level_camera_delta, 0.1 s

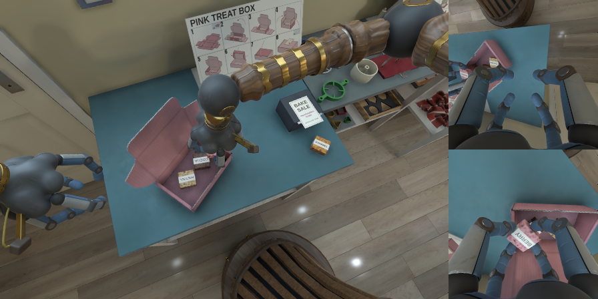R -16 651 274, -5 100 4, -97 -4 -22, 50, tips 0 -34 179, 36 0 179, 0 35 179, -33 0 179. L -318 547 109, 30 95 8, -42 21 -89, 63, tips 0 41 179, 41 0 179, 0 -42 179, -42 0 179. Base. Camera 763, 2 93 38, 100 -2 0

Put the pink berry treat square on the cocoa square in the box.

R480501475501504502485t500508497i488500495m500488495r511500496 L500500500500500500501t500500500i500500500m500500500r500500500
